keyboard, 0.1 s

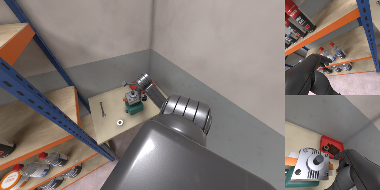R -21 505 485, 0 100 0, -8 0 100, 72, tips 15 -12 123, 15 105 124, 6 43 74, -10 41 66, -21 39 60. L -394 574 -69, 0 100 0, 80 0 -60, 96, tips 15 12 123, 21 -106 124, 4 -106 125, -13 -107 122, -28 -104 102. Base. Head -58 47. Camera 717, 0 74 68, 100 0 0

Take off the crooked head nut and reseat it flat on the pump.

R> a3 r9 s1 thumb -1 1 0 index 0 -2 1
